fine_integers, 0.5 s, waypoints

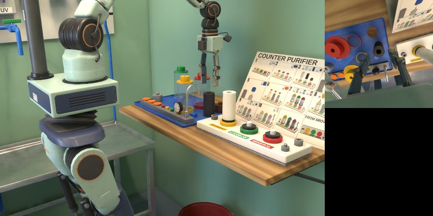R 557 -18 159, -1 -1 -100, 0 -100 1, 63. Base. Camera -385 -1095 479, 52 80 -29, 83 -56 -3
55708,-1805,15887,31356,30,-112,6256,0,0,0

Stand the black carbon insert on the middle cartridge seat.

55654,-1751,9568,31393,40,-49,6257,-2,-3,1
